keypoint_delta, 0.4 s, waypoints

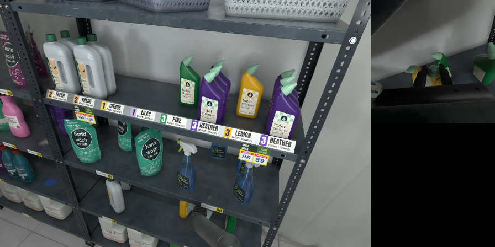R 125 986 790, 21 45 87, 88 30 -37, 29. Base. Camera 1240, 2 54 84, 100 -3 0

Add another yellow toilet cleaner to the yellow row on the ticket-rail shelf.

R595503457426485491379468530 B500500500
